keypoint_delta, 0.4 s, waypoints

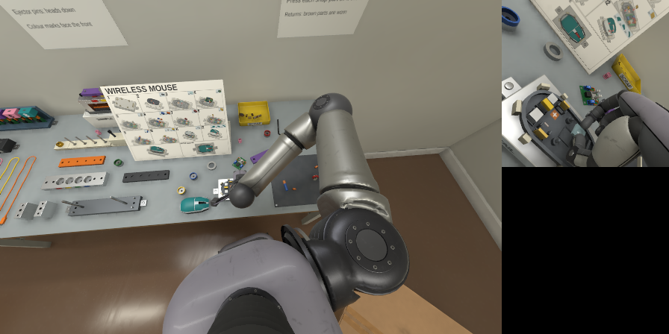R -45 645 242, 0 100 0, -8 0 100, 4, tips 14 26 90, 15 49 92, 6 38 54, -8 35 48. Base. Head -20 64. Camera 685, 0 90 44, 100 0 0

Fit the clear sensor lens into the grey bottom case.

R501512496496500512498498503t500504498i500496497m500500500r500500500 B500500500
